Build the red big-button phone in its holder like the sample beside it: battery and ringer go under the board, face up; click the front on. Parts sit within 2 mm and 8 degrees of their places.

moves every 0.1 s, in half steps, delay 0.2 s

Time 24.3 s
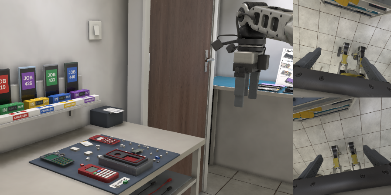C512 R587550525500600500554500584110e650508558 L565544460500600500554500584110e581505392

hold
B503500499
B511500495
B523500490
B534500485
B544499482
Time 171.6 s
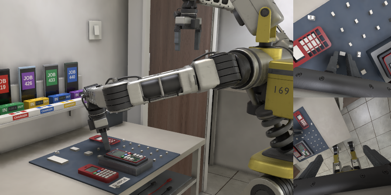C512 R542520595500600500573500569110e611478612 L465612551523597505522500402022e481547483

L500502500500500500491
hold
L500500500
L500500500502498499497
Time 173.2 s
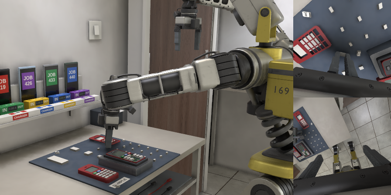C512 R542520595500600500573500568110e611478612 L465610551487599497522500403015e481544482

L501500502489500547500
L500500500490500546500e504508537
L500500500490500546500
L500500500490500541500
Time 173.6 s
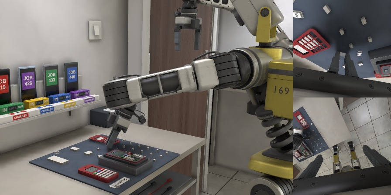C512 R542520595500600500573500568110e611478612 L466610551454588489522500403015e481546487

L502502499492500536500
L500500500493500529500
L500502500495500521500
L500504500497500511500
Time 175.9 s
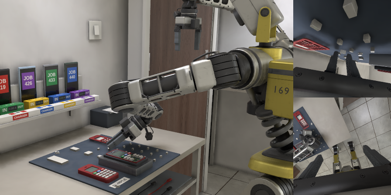C512 R542520595500600500573500568110e611478612 L466610551423562482522500403023e483550497

L497498499508500460500
L497498499511500456500
L497500499511500453500
L499500498511500451500
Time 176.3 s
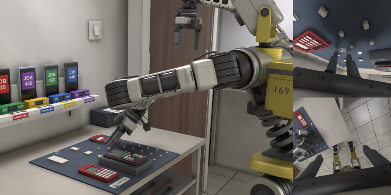C512 R542520595500600500573500569110e611478612 L466609551441580486522499403023e482547491

L500500500511500451500
L498500501511500453500
L497500499513500452500
L497500499512500451500
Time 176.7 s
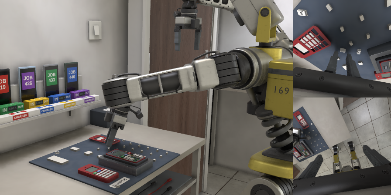C512 R542520595500600500573500569110e611478612 L465608551472596493522499402023e481544483

L500502500511500456500
L501502502508500464500
L500502500506500472500
L499504498505500479500
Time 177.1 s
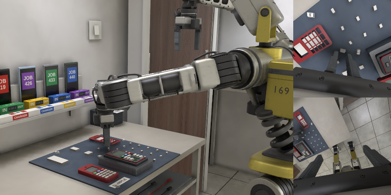C512 R542520595500600500573500569110e611478612 L464608551503600501522500403023e481545481

L500504500502500487500e500498504
L500502500502500495500
hold
hold
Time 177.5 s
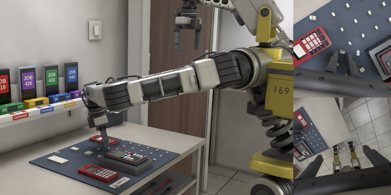C512 R542520595500600500573500568110e611478612 L465609551522597505522500403023e481546483

hold
L502506499
L502512499
L502514499
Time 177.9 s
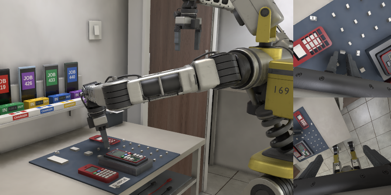C512 R542520595500600500573500568110e611478612 L465609551524597506522501403023e481545482

L503512501
L503510501
L503508501
L500504500
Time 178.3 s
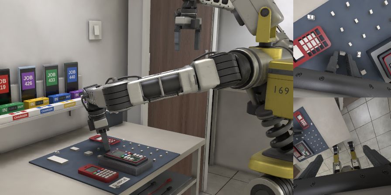C512 R542520595500600500573500568110e611478612 L465612551524597506522500403023e481546483

L500500500498500501490
hold
L500500500
hold
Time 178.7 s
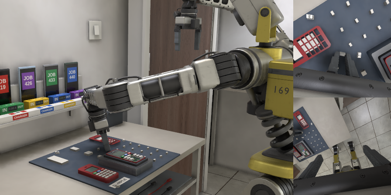C512 R542520595500600500573500569110e611478612 L465613551523597505522500403017e481547483

L500500500
L500494500
L500488500
L500488500498498510500
L500492500497500520500
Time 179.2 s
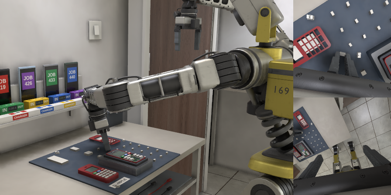C512 R542520595500600500573500569110e611478612 L465612551523597505522500403015e481546483

L500494500493500529500
L500496500492500536500
L500498500490500541500
L500500500489500544500
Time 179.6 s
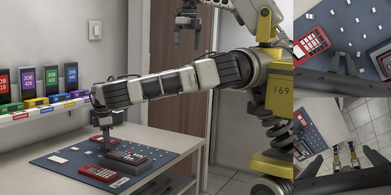C512 R542520595500600500573500568110e611478612 L465610551507600502523500403015e481545481

L501500502488500545500
L500498500489500547500
L500498500489500547500
L500500500490500546500
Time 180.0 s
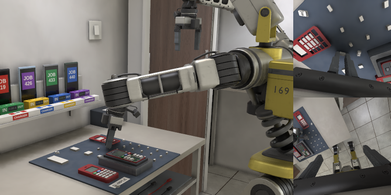C512 R542520595500600500573500568110e611478612 L465610551474596494523500403015e481544483

L500502500490500546500e504508537
L500502500488500545500
L500500500490500541500
L500500500492500536500
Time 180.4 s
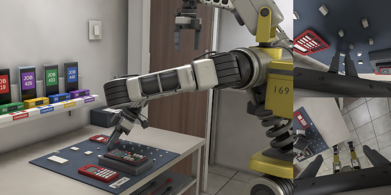C512 R542520595500600500573500569110e611478612 L465610551443581487523500403015e481546489

L500500500493500529500
L500502500495500521500
L500504500497500511500
L500506500
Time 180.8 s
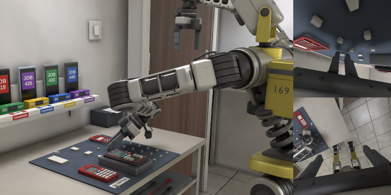C512 R542520595500600500573500569110e611478612 L465610551425564483523500403015e483549497

hold
L500504500
hold
hold
